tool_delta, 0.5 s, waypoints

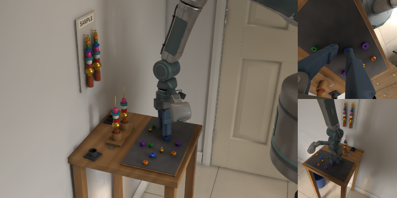R 74 764 1229, 2 100 -10, 30 -10 -95, 27. Base. Camera 1609, 0 45 89, 100 -1 0

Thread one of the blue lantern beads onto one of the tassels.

R499510497496500500500 B500500500
